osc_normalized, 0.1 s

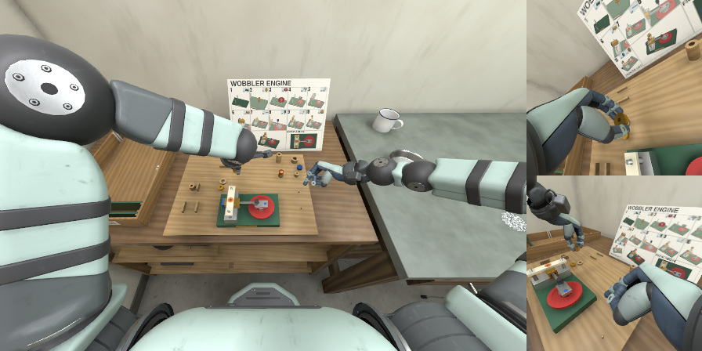R 444 -139 140, -25 68 -69, 94 35 0, 0, tips 18 37 68, 14 41 105, 5 37 62, -9 34 56. L 507 90 137, 1 -2 -100, -89 -46 0, 17, tips 13 -23 104, 20 -53 106, 5 -53 105, -8 -36 47. Base. Head 0 53. Camera 129 -2 596, 60 0 -80, 0 -100 0

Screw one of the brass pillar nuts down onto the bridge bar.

[0.000, 0.000, 0.000, 0.000, 0.000, 0.000, 1.00, 0.000, 0.000, 0.000, 0.000, 0.000, 0.000, 0.000, 0.000, 0.000, 0.000, 0.000, 0.000, -0.093, 0.021, -0.009, 0.000, 0.009, 0.058, 0.93, 0.000, 0.000, 0.000, 0.000, 0.000, 0.000, 0.000, 0.000, 0.000, 0.000, 0.000, 0.000, 0.000, 0.000, 0.000, 0.000, 0.000]
